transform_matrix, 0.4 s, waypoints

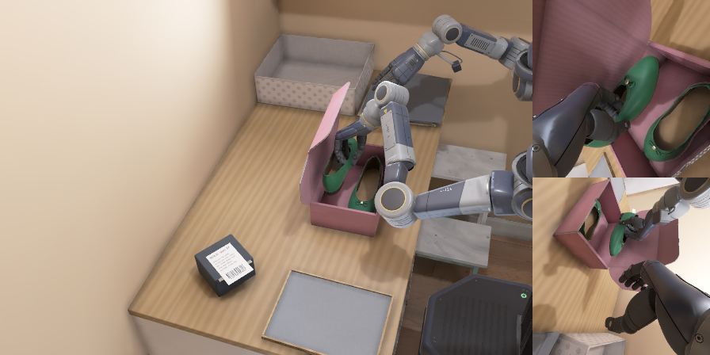R 480 -271 1021, 62 -17 -76, 26 97 -1, 67, tips 15 6 124, 21 88 126, 4 88 125, -13 89 122, -27 88 110. L 531 0 945, -5 37 -93, -96 23 14, 0, tips 17 -40 124, 25 -53 124, 4 -53 125, -12 -53 122, -28 -53 109. Base. Camera 289 1150 2009, 30 -66 -69, -94 -33 -9
right matrix: -0.740 0.257 0.621 0.480 0.193 0.966 -0.170 -0.271 -0.644 -0.006 -0.765 1.021; gripper: 0.067; thumb: 0.015 0.006 0.124; index: 0.021 0.088 0.126; middle: 0.004 0.088 0.125; ring: -0.013 0.089 0.122; little: -0.027 0.088 0.110
left matrix: -0.262 -0.964 -0.049 0.531 -0.900 0.226 0.372 0.000 -0.347 0.142 -0.927 0.945; gripper: 0.000; thumb: 0.017 -0.040 0.124; index: 0.025 -0.053 0.124; middle: 0.004 -0.053 0.125; ring: -0.012 -0.053 0.122; little: -0.028 -0.053 0.109
base: 0.000 0.000 0.000

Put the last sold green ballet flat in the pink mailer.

right matrix: -0.740 0.258 0.621 0.480 0.194 0.966 -0.170 -0.272 -0.644 -0.006 -0.765 1.021; little: -0.028 0.091 0.109
left matrix: -0.263 -0.964 -0.047 0.530 -0.899 0.228 0.373 -0.001 -0.349 0.141 -0.927 0.879; thumb: 0.017 -0.069 0.109; index: 0.019 -0.036 0.115; middle: 0.004 -0.045 0.121; ring: -0.012 -0.047 0.119; little: -0.028 -0.054 0.109
